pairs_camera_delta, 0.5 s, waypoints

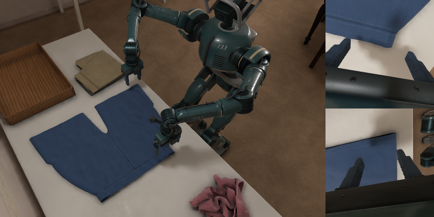R -161 -155 1459, -3 65 76, 79 -46 42, 65. L 20 170 1200, -2 64 77, 78 -47 41, 108. Base. Camera 1886, 2 -64 -77

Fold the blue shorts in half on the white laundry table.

R: position x=-1 y=+36 z=+48 rotation rx=+0.0 ry=+0.0 rz=-0.1 | L: position x=-6 y=+36 z=+48 grip=-44
